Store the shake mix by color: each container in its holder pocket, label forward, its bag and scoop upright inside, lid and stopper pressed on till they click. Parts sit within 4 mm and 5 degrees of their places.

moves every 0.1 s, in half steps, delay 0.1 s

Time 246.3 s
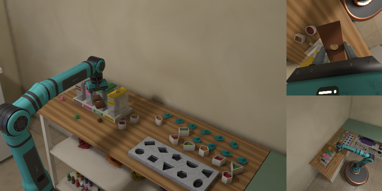C529 R441723635500600500407500464057

R441464641500554500500
R441468641502554501500
R441470641502554501500
R440470643502552501500
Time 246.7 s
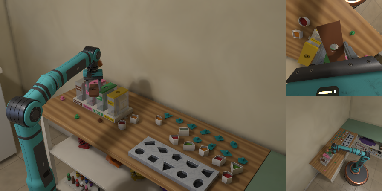C529 R432718656500600499400500491057

R438470642502552501500
R438470642500552500500
R439470640500554500500
R441472641500554500500
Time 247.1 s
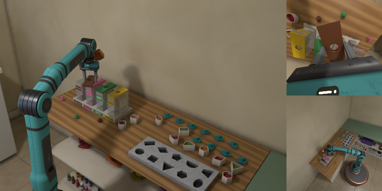C529 R423714678500600500402500519057

R442480640502554501500
R443494638502552501500
R448516625502548501500
R456538606500540500500
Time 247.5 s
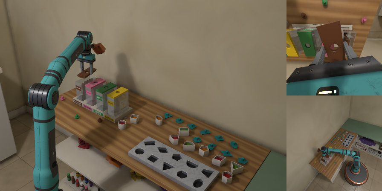C529 R414711700500600500411500546057

R466562577500530500500
R476578551500520500500
R487574527
R492560509
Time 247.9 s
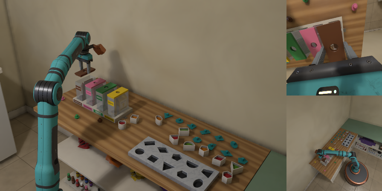C529 R409720712500600499420500560057

R496536503
hold
hold
hold
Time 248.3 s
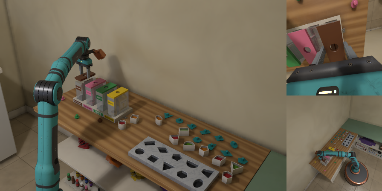C529 R408727713500600500420500561057

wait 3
R500496496
hold
R501496494
R500496496
hold
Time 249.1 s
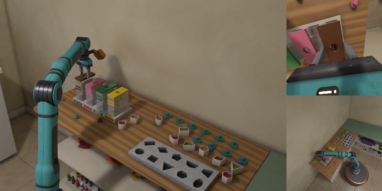C529 R408727713500600500420500561057

hold
R499502497
R499506497
R499514497
R499518497
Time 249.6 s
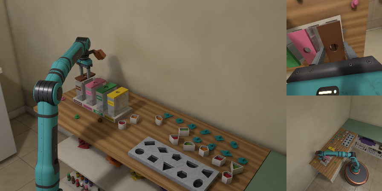C529 R408728713500600500420500561057

R499522497
R499524497
R499524497
R499526497
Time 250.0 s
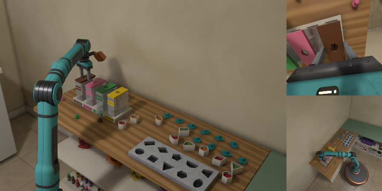C529 R408731713500600500420500561057

R499528497500502500500
R499532497
hold
hold
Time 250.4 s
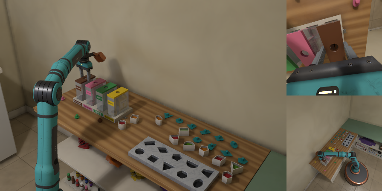C529 R408732713500600501421499561057

hold
R501516498
R501502498
R501500498
R499498497500500500511
hold
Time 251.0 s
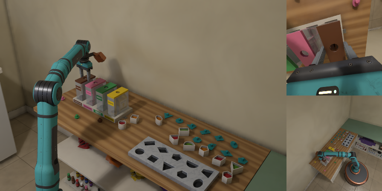C529 R408732713500600500421500561065

R499498497500500500500
hold
R499494497
R499486497
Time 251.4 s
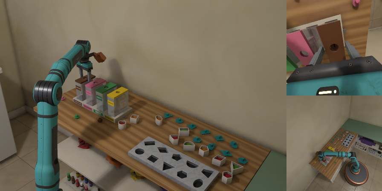C529 R408732713500600500421500561068

R499472497
R500444500500498500500
R502424505500492500500
R503416520500482500500
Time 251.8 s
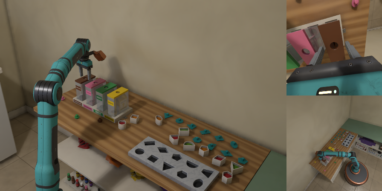C529 R409726713500600500420500560068

R504424537500470500460
R508448559500456500460
R510476579500440500464
R514508597500426500500
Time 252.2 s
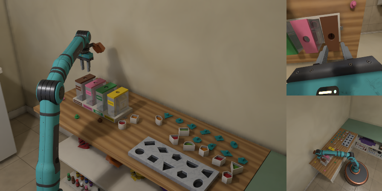C529 R410717721500600500410500544026

R517534613500416500500
R517556620500410500500
R518570623500410500500
R517578620502410501500
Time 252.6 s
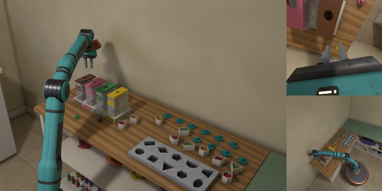C529 R412724739500600499400500500027

R518582615502412501500
R517590608502416501500
R514598597502424501500
R510602579502440501500
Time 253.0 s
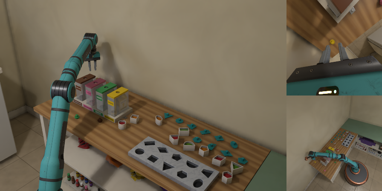C529 R414735754500600500408500461027

R507598557500456500500
R504580534501474498500
R502558517501486498500
R500534504
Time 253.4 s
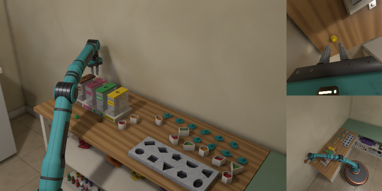C529 R415751764500600500420500440027

hold
hold
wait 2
R498506499
R498516499
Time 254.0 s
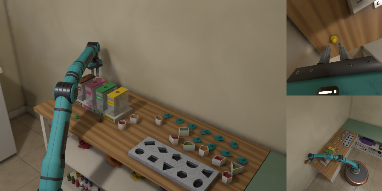C529 R415753764500600500421500439027

R498536499
R499554497
R499564497
R499564497
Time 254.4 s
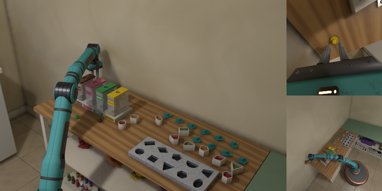C529 R415759764500600500421500439027

R499552497
R499538497
R499522497
hold
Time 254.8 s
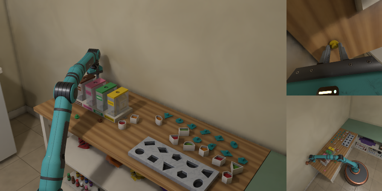C529 R415768764500600500421500439027

hold
hold
R499496497500500500491
hold
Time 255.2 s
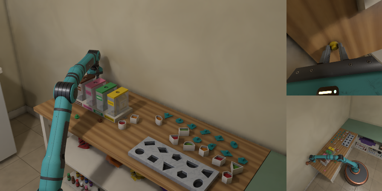C529 R415769764500600500421500439027

R499496497500500500491
hold
R499496497502500501493
hold
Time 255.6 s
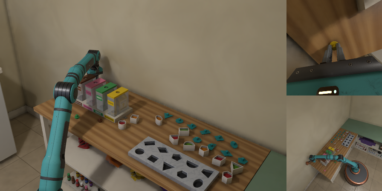C529 R415769764500600500421500439015

hold
R499496497500500500500
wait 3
R501484498
R501468498
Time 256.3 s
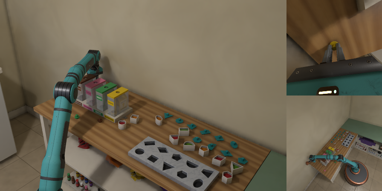C529 R415769764500600500421500439014

R503438495
R504408489
R509382475
R517366461
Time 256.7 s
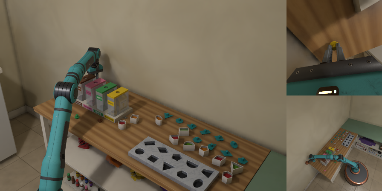C529 R416760764500600500421500439014

R528362442
R537366427
R546376411
R551390400
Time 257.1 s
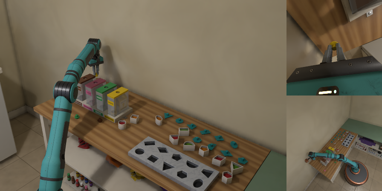C529 R420740756500600500421500439014

R557402390
R560414382
R563426375
R565434372
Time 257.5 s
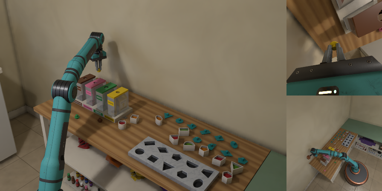C529 R428727742500600500421500439014

R567442368
R568448366
R569454365
R570458363
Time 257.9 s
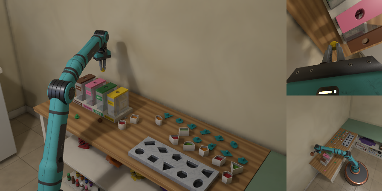C529 R439717721500600500421500439014

R570460363
R570462363
R570462363
R570464363
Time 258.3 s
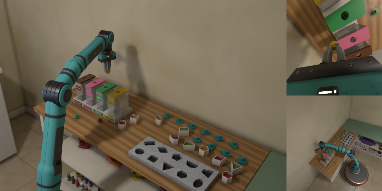C529 R450712700500600501421500439014

R571474361
R569486365
R562510377
R553532394
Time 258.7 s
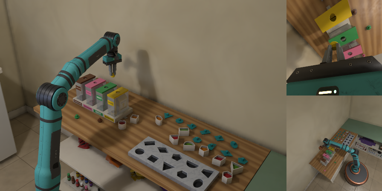C529 R461708680499600501421500439014

R539558423
R525574448
R515572469
R507560483
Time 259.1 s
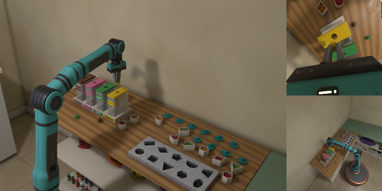C529 R467717669500600500421500439014

R502536492
hold
hold
hold
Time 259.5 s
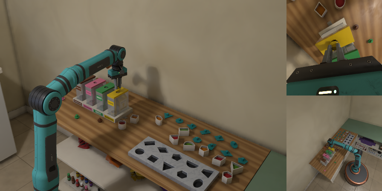C529 R468723667500600500421500439014

hold
R497502496
R497508496
R497514496
R499518497
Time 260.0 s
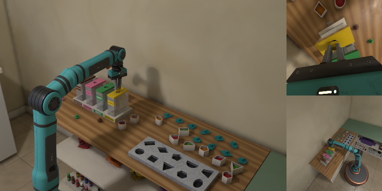C529 R468724667500600500421500439014

R499522497
R499526497
R499526497
R499526497
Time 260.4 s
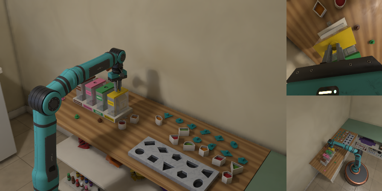C529 R468728667500600500421500439014

R499526497
R499530497
R499534497
R499534497
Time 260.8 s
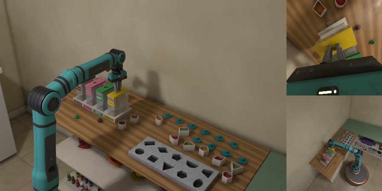C529 R468729667500600501421501439015

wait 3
R499518497
R499504497
R499502497
R499502497499500502510
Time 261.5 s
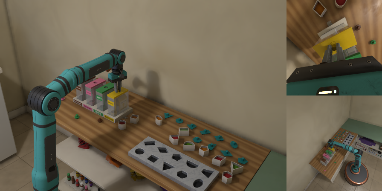C529 R468729667500600501421500439014

hold
R497502496
hold
R497500496
R497490496
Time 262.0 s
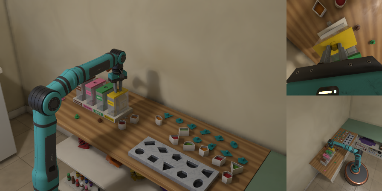C529 R468729667499600500421500439024

R497476496
R495452493500496500500
R488430489500492500500
R474428476501480498500
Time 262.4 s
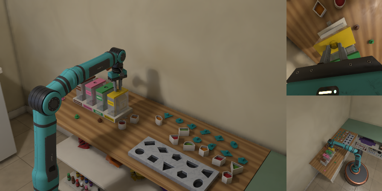C529 R468724667499600500422500438024

R456438464500466500503
R435462445500446500500
R416486432500430500500
R407514425500422500500
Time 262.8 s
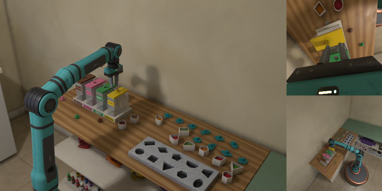C529 R460717661500600500438500422027

R407540425500424500500
R418570433500432500500
R431594443500442500500
R447616456500456500500
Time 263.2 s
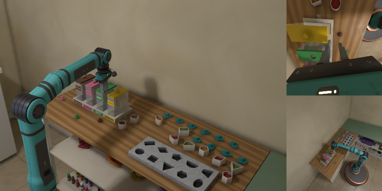C529 R447725650500600500471500404027

R459628468500468500500
R472630477499480502500
R483620486499488502500
R490594490
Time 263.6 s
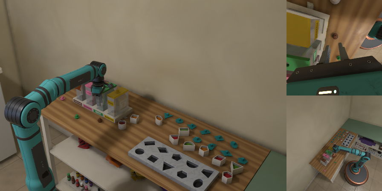C529 R442745646500600500486500401027

R494566494502496501500
R496538495
hold
hold
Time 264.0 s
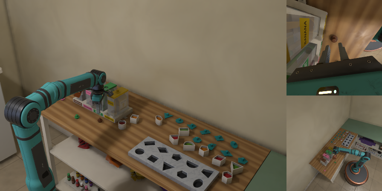C529 R441753646500600500487500401027

hold
hold
R501504498
R501514498
R501536498
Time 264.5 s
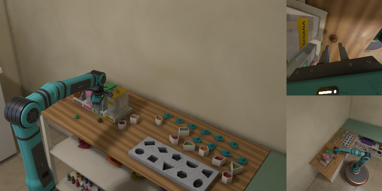C529 R441754646500600500487500401027

R499554497
R498564499
R498562499
R498552499
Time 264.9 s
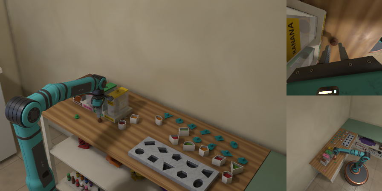C529 R441763646500600500487500401027

R499538497
R499522497
R499510497
hold
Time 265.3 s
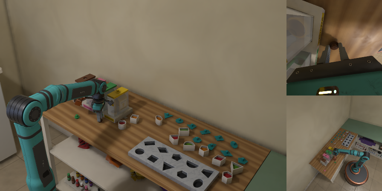C529 R441768646499600500487500401027

hold
R499498497500500500491
hold
hold
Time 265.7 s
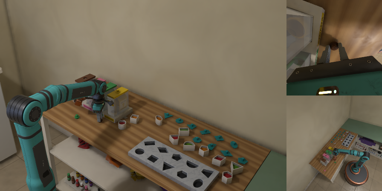C529 R441768646499600500487500401018

R498498499500500500492
hold
R498498499500500500494
hold
R499498497500500500494
hold
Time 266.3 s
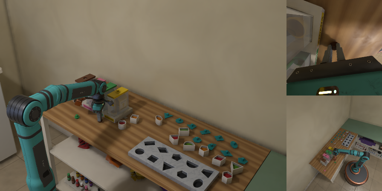C529 R441768646499600500487500401014

hold
R501486498
R501470498
R501440498
R499412497
R498384499
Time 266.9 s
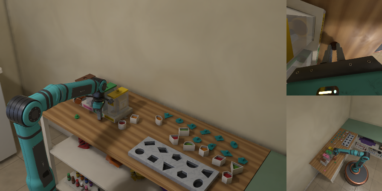C529 R441762646499600500487500401014

R496366503
R492356509
R489352519
R480356535
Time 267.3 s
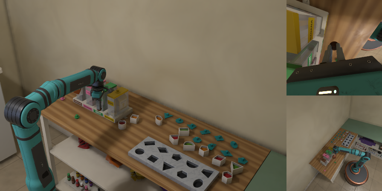C529 R440742647499600500487500401014

R474362550
R465376570
R457392588
R447412606
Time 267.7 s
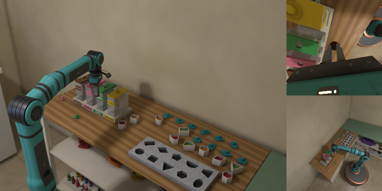C529 R436722656500600500487500401014

R440434618
R436454627
R433472632
R433484635
